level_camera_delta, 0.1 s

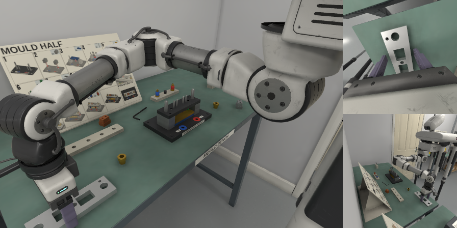R -211 395 268, 0 100 -1, -73 1 68, 72. Base. Camera 418, 2 51 86, 100 -4 0

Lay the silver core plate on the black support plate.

R500509500500500500500 B500500500
